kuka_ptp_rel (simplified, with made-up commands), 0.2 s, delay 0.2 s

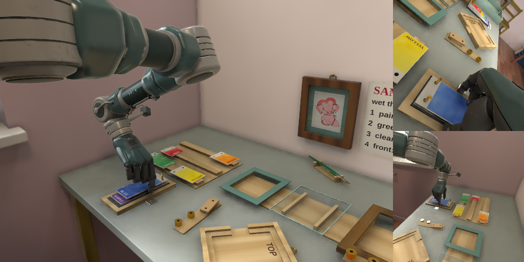R joints 76 43 -107 87 -90 98 13, 441 -259 29, 0 2 -100, -84 -54 -1, 37, tips 16 11 125, 15 82 126, 6 44 72, -9 41 64, -21 39 58. Torso joints 743. Base. Camera -308 -279 449, 92 -17 -35, -19 -98 -4

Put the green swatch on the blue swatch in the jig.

PTP_REL {A1 1.38, A2 0.84, A3 0.32, A4 1.91, A5 0.23, A6 1.46, A7 -0.11}
GRIP(38.0)
SET_middle({middle_x 0.0, middle_y 0.0, middle_z 1.0})
SET_ring({ring_x 0.1, ring_y -0.2, ring_z 1.1})
SET_little({little_x -0.3, little_y 0.0, little_z 1.1})
